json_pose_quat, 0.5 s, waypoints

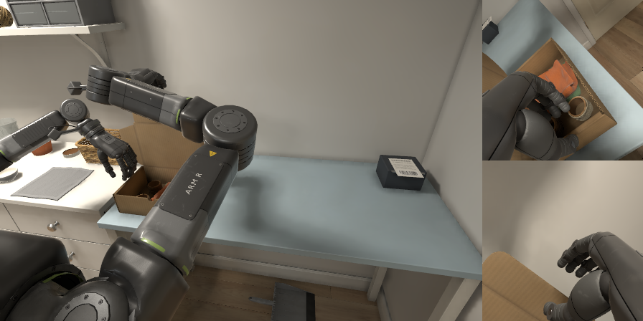R 635 14 342, 62 0 -79, 78 8 61, 50, tips 15 14 125, 21 79 126, 5 79 126, -13 79 122, -28 82 109. L 545 125 119, 0 0 -100, 9 100 0, 32, tips 15 -23 124, 21 -70 125, 4 -70 125, -12 -71 122, -27 -73 109. Base. Camera -64 -411 567, 84 19 -50, 20 -98 -4
{"right": {"position": [0.635, 0.014, 0.342], "rotation": [0.240, 0.639, 0.696, 0.220], "gripper": 0.050, "thumb": [0.015, 0.014, 0.125], "index": [0.021, 0.079, 0.126], "middle": [0.005, 0.079, 0.126], "ring": [-0.013, 0.079, 0.122], "little": [-0.028, 0.082, 0.109]}, "left": {"position": [0.545, 0.125, 0.119], "rotation": [0.002, -0.046, -0.999, -0.001], "gripper": 0.032, "thumb": [0.015, -0.023, 0.124], "index": [0.021, -0.070, 0.125], "middle": [0.004, -0.070, 0.125], "ring": [-0.012, -0.071, 0.122], "little": [-0.027, -0.073, 0.109]}, "base": [0.000, 0.000, 0.000]}

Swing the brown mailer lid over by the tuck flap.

{"right": {"position": [0.642, 0.012, 0.330], "rotation": [0.240, 0.640, 0.696, 0.221], "gripper": 0.035, "thumb": [0.015, 0.022, 0.125], "index": [0.021, 0.070, 0.126], "middle": [0.004, 0.071, 0.126], "ring": [-0.013, 0.071, 0.122], "little": [-0.028, 0.073, 0.109]}, "left": {"position": [0.547, 0.124, 0.102], "rotation": [-0.002, -0.045, -0.999, 0.000], "gripper": 0.026, "thumb": [0.015, -0.027, 0.124], "index": [0.021, -0.069, 0.125], "middle": [0.004, -0.069, 0.125], "ring": [-0.012, -0.070, 0.122]}}
